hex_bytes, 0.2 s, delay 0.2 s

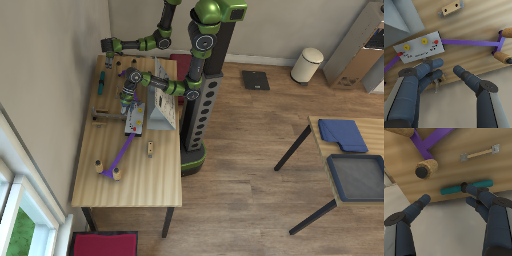R -341 1466 1530, -7 99 9, -10 8 -99, 65, tips 0 -41 146, 12 40 147, -12 40 146. L -164 1347 1034, 0 100 1, -39 1 -92, 18, tips 0 18 145, 12 -17 146, -12 -17 147. Base. Camera 2446, 12 81 58, 99 -15 0

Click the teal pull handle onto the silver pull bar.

71C83D8D183676D3C77B9800800800800800800800800800804802800800800800DB2800800800800800800800800800800800800
